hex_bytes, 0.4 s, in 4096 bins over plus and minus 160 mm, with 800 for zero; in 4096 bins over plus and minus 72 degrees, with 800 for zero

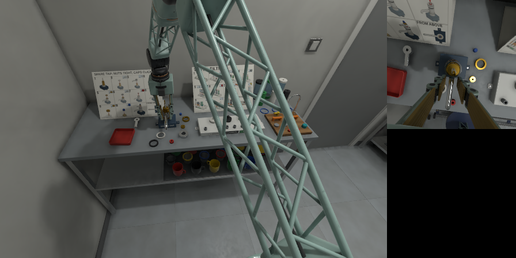R -163 633 780, 0 100 0, 99 0 10, 38. Camera 737, 0 69 72, 100 0 0

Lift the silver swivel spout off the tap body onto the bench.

7FF7FE800800800800FFF
